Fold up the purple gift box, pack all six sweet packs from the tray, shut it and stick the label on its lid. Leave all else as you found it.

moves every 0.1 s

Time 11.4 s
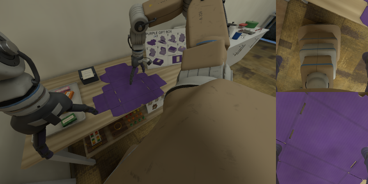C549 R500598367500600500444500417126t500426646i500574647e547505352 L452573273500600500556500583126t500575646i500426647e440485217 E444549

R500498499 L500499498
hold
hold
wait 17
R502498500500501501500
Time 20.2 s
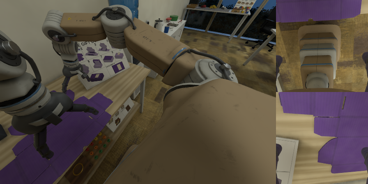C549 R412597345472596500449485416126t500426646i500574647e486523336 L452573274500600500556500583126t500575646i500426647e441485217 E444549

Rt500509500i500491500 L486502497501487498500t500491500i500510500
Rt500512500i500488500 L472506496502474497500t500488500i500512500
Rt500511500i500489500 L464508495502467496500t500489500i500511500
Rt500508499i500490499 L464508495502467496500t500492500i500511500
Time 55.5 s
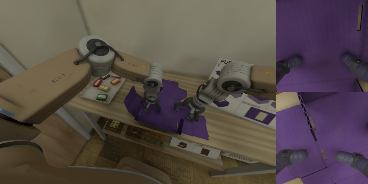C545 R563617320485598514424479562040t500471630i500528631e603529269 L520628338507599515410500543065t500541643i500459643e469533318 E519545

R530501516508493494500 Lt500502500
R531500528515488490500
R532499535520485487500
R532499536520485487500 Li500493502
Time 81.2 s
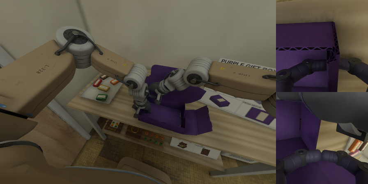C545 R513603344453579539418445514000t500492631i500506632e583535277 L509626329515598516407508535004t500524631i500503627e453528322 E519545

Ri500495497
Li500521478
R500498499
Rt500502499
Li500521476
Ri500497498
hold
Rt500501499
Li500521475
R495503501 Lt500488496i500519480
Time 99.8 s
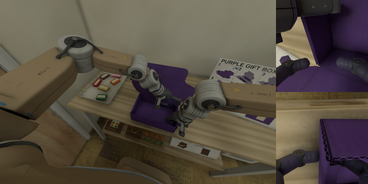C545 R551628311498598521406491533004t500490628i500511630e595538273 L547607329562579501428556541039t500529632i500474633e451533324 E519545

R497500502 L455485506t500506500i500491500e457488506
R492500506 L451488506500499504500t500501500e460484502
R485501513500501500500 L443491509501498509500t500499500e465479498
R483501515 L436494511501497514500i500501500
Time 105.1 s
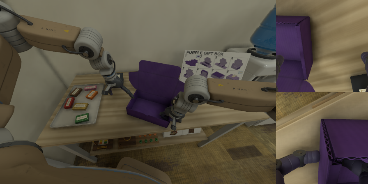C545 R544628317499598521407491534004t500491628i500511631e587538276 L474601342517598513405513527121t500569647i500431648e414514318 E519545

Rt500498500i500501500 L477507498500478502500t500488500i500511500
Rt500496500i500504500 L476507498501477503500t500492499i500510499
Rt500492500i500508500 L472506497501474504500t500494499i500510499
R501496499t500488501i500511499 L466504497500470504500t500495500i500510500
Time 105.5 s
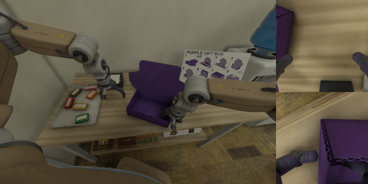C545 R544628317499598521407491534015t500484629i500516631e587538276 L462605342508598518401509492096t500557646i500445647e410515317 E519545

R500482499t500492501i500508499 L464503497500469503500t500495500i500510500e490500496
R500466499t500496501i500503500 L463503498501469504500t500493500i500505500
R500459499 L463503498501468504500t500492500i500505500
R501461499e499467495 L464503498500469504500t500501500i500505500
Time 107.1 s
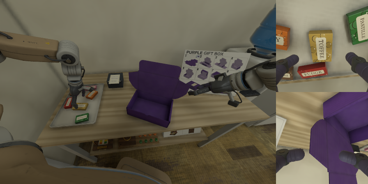C545 R568577330461575554417496445050t500466632i500533632e623518246 L410611340471596500500500400076t500547646i500454646e395520311 E519545

R515483506511484500500
R506492502505493500500
hold
hold
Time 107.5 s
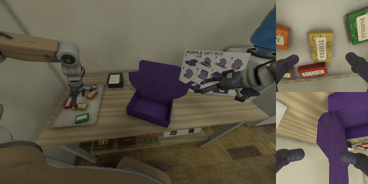C545 R570574331455571555423500436050t500466632i500533632e626520242 L410611340471596500499500400076t500547646i500454646e395520311 E519545

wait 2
R500500498
R501500498
hold
R500499498
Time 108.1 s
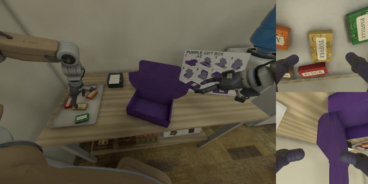C545 R570574331455571555423500436050t500466632i500533632e626520242 L410611340471596500499500400076t500547646i500454646e395520311 E519545

hold
hold
L493504499t500495500i500505500
L487509499
L483511499i500505500
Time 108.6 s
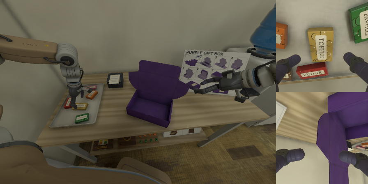C545 R570574331455571555423500436050t500466632i500533632e626520242 L407614340471596500499500400069t500543646i500458646e393521311 E519545

L485512499i500503500
L491519499t500494499i500510499
L497525499t500498500i500504500
L500523499t500501500i500499500
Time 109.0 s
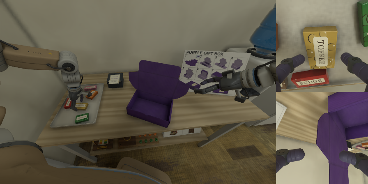C545 R570574331455571555423500436050t500466632i500533632e626520242 L404623341471596500499500400059t500539646i500464646e392526311 E519545

L500515499t500495500i500505500
L500507498t500495500i500505500
Li500505500
Lt500495500i500505500
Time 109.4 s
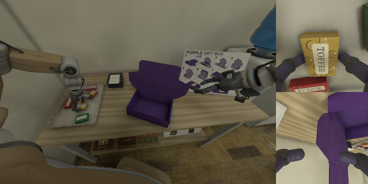C545 R570574331455571555423500436050t500466632i500533632e626520242 L404626341471596500499500400052t500535646i500466646e392528312 E519545

Lt500495500
Lt500495500i500505500
Lt500499500i500500501
Lt500495499i500507499
Lt500490498i500515497
Lt500486496i500520494
L500496499t500487497
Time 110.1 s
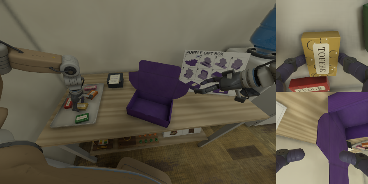C545 R570574331455571555423500436050t500466632i500533632e626520242 L404626341471596500499500400045t500531646i500470646e392528312 E519545

L500482499t500486497i500520495
L500469499i500520495
L500475498
L501488498
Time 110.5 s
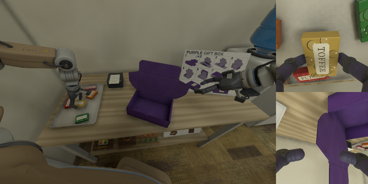C545 R570574331455571555423500436050t500466632i500533632e626520242 L404618341471596501499500400044t500531646i500470646e390525309 E519545

L501497499
hold
L502497499500502500500
L509487497500511500500
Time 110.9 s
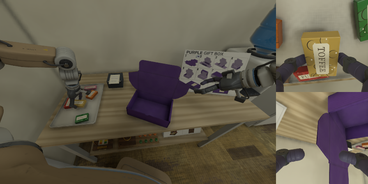C545 R570575331455571555423500436050t500466632i500533632e626520242 L404617341471596501498500400044t500531646i500470646e390524310 E519545

L521478496500520500500
L541479494500526500500
L558485493500528500500e533482516
L567489493500528499500e543480519
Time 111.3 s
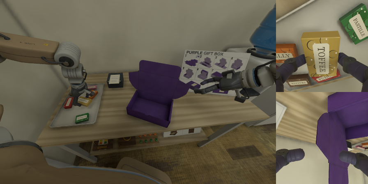C545 R570574331455571555423500436050t500466632i500533632e626520242 L419610339473596511465501406044t500531646i500470646e397519312 E519545

L567489493500528499500e548475515
L567489492500528499500e552477512
L567489491500528499500e551483509
L568489492500528498500e549489506
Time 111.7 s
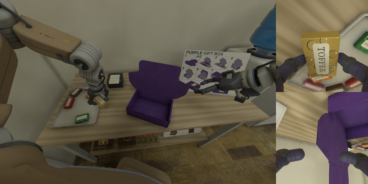C545 R570575331455571555423500436050t500466632i500533632e626520242 L447606337480596521431501428044t500531646i500470646e417510317 E519545

L566490493500528499500e546492504
L562493493500527499500e544495502
L557496494500525499500e539498500
L555498494500524498500e537501498
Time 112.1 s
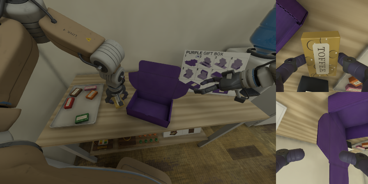C545 R570575331455571555423500436050t500466632i500533632e626520242 L473604335490596527409501459044t500531646i500470646e436507318 E519545

L554498494500523498500e535502497
L554498495501523498500e534503496
L556498495501524498500e534508496
L554498495501523499500e532510496
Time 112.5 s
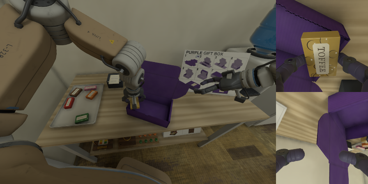C545 R570575331455571555423500436050t500466632i500533632e626520242 L494604333499596529401503488044t500531646i500470646e451508316 E519545

L553497495501523499500e531507493
L554498494501524499500e532506490
L552500495500522499500e531508489
L544509496500517498500
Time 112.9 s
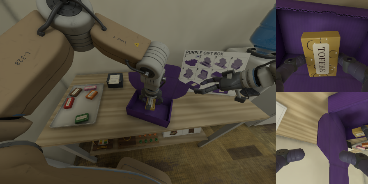C545 R570575331455571555423500436050t500466632i500533632e626520242 L520603331510596527403503525044t500531646i500470646e465511312 E519545

L532521497501511498500
L516528499501505499500
L503530500
L498532499500500499500
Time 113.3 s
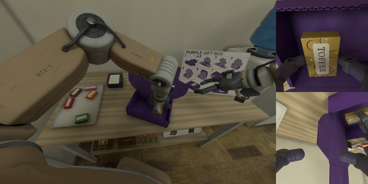C545 R570575331455571555423500436050t500466632i500533632e625520242 L529614330513596526406503535044t500531646i500470646e473520311 E519545

L497531499
L498524499
L498516500t500490497i500516496
L499508500t500497499i500505499
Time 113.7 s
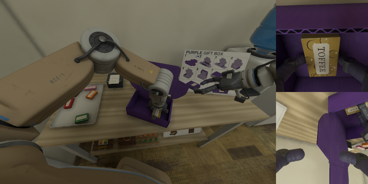C545 R570575331455571555423500436050t500466632i500533632e626520242 L529625330514596526406504535044t500531646i500470646e474528312 E519545

Lt500501500i500499500
Lt500503500i500497500
Lt500505500i500495500
Lt500507500i500495500
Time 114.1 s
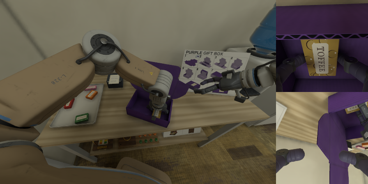C545 R570575331455571555423500436050t500466632i500533632e626520242 L529626330514596526406504535050t500533645i500466646e474528312 E519545

L498499499t500507500
Lt500506501i500498500
L498497499
L499482499
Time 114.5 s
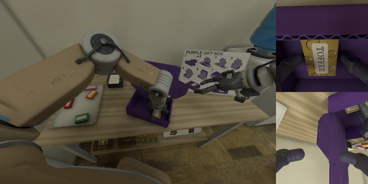C545 R570575331455571555423500436050t500466632i500533632e626520242 L529626330514596526406504535060t500540646i500463646e474528313 E519545

L499466499t500500501
L499457499t500498500
L496458499t500505499i500492500
L484463501500501500500
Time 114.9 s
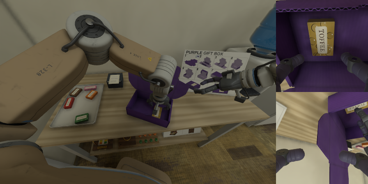C545 R570575331455571555423500436050t500466632i500533632e626520242 L529610330514596526406504535062t500540646i500462646e471518312 E519545

L469472502499504501500
L455484500497508501500t500502500e457483513
L445494497496511502500e448488515
L440499495495512502500e444493513
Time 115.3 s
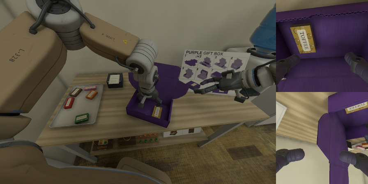C545 R570575331455571555423500436050t500466632i500533632e626520242 L512603330516596522410505544074t500546646i500455646e453510317 E519545

L439501494495512502500
L440500494495512502500
L439500495495513503500
L439500495495513503500
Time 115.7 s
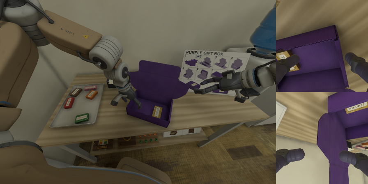C545 R570575331455571555423500436050t500466632i500533632e626520242 L488603328517598513419506559074t500546646i500455646e428510319 E519545

L439501495495513503500e443504491
L440500495496513502500e445504485
L441500494496513502500e445514484
L442503495495514503500e449521484
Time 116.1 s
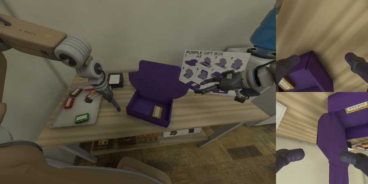C545 R570575331455571555423500436050t500466632i500533632e626520242 L463603326516599504432508573074t500546646i500455646e403513313 E519545

L442507495494515503500
L443508495494515503500
L443507495495515503500
L444507495495515504500
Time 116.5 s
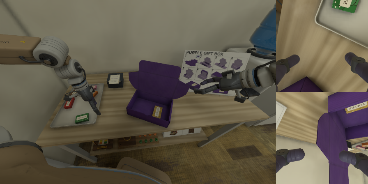C545 R570575331455571555423500436050t500466632i500533632e626520242 L440607323513599493449513585074t500546646i500455646e385522304 E519545

L443508495495516504500
L443508495495516504500
L446507495495515504500e487509487
L465504496497509503500
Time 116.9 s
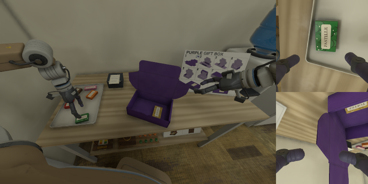C545 R570575331455571555423500436050t500466632i500533632e626520242 L417610321508598484468518593074t500546646i500455646e376528296 E519545

L486500498
L498498499500501502500
hold
hold
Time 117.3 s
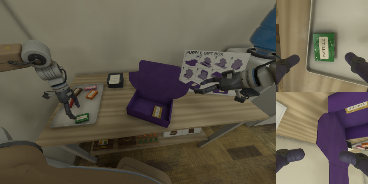C545 R570575331455571555423500436050t500466632i500533632e626520242 L414611321506598483471518594074t500546646i500455646e376528296 E519545

hold
hold
L504509497t500495500i500505500
L507519495
L506527495t500495500i500505500
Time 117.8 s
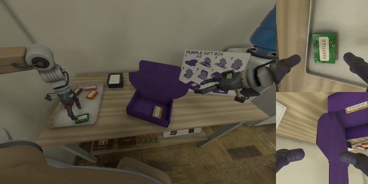C545 R570575331455571555423500436050t500466632i500533632e626520242 L415615320505598482471518594067t500542646i500458646e376529297 E519545

L503528498t500497500i500505500
L500523499t500499500i500501500e503511506
L499515499t500495500i500507500e501510503
L500507498i500505500
